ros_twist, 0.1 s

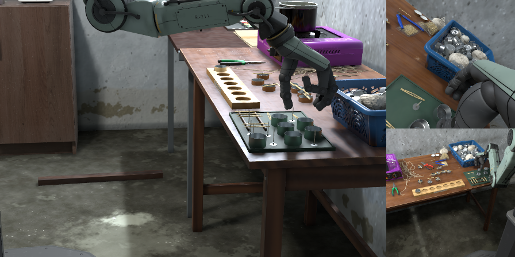R 678 -217 70, 0 0 -100, 100 -9 0, 52, tips 19 20 149, 31 92 150, 8 91 150, -13 48 79. Camera 128 -1586 480, 19 93 -31, 98 -20 1

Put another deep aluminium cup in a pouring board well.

twist: {linear: {x: 0.007, y: -0.031, z: -0.008}, angular: {x: 0.00, y: 0.00, z: 0.00}}
gripper: {position: 0.052}
thumb: {thumb_x: 0.000, thumb_y: 0.000, thumb_z: 0.000}
index: {index_x: 0.000, index_y: 0.000, index_z: 0.000}
middle: {middle_x: 0.000, middle_y: 0.000, middle_z: 0.000}
ring: {ring_x: 0.000, ring_y: 0.000, ring_z: 0.000}
